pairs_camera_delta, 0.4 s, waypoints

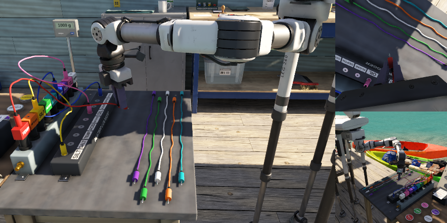R -143 -26 883, 9 86 50, 62 34 -71, 13. Base. Camera 479, -1 -89 -46

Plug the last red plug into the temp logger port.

position x=-8 y=-11 z=-43 rotation rx=-10.2 ry=+4.3 rz=+21.2 grip=-6 | base forward=+0 left=+0 turn_left=+0.0
